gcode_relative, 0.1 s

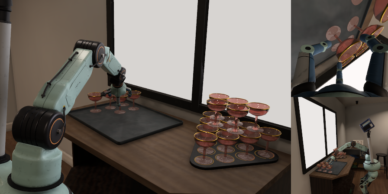R 640 443 95, 44 46 -77, 54 55 64, 92, tips 0 -32 147, 57 32 147, -57 32 147. Base. Camera -383 -818 581, 67 69 -28, 72 -70 2

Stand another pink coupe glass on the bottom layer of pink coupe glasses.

G91 G1 X2.2 Y2.9 Z-2.7 A0.0 B0.0 C0.0 S92.9
